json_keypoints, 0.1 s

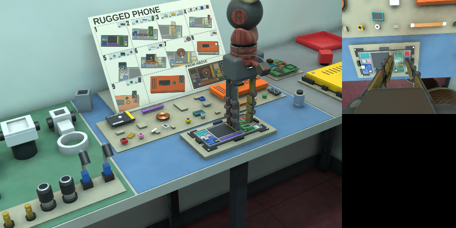R 388 314 35, 0 0 -100, 12 -99 0, 40. Camera -375 778 545, 83 -29 -48, -36 -93 -6
{"arm": {"points": [388.2, 314.5, 155.3, 384.6, 343.8, 35.2, 391.7, 284.5, 35.4]}}

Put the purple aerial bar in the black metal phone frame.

{"arm": {"points": [388.0, 314.5, 155.4, 384.2, 346.5, 35.3, 392.0, 282.1, 35.4]}}
